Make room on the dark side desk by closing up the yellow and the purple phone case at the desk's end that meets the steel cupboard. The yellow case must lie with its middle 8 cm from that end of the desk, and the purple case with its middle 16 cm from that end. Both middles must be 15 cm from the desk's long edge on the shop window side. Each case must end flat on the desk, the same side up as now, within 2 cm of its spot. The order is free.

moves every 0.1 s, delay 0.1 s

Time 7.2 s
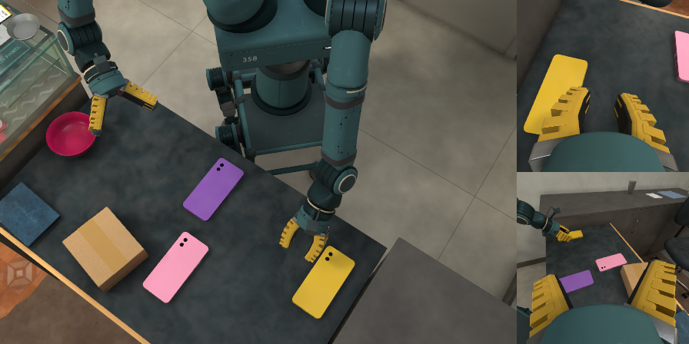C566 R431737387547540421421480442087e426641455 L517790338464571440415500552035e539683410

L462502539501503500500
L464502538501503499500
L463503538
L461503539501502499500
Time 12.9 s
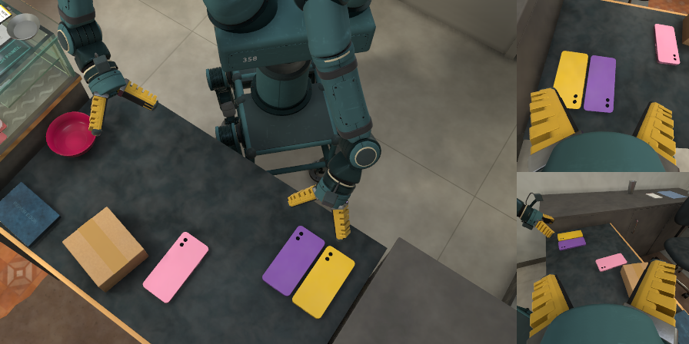C566 R431737387547540421421480442087e426641455 L528777347459573446420500561087e524674420

hold
hold
hold
hold
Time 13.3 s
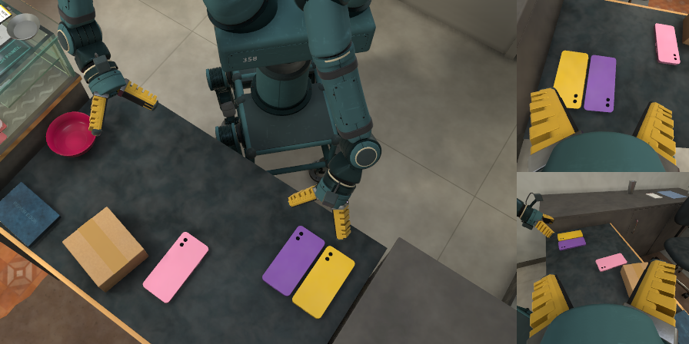C566 R431737387547540421421480442087e426641455 L528777347459573446420500561087e524674420

hold
hold
hold
hold
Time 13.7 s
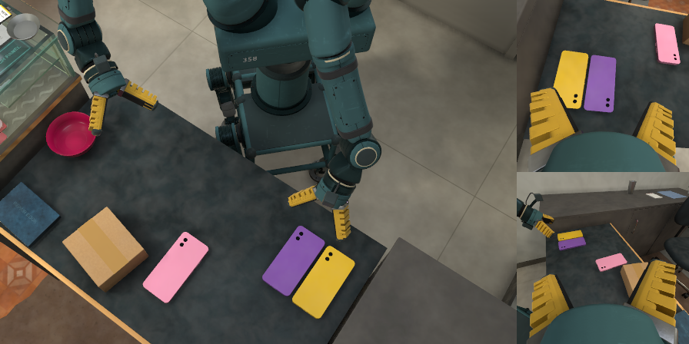C566 R431737387547540421421480442087e426641455 L528777347459573446420500561087e524674420

done
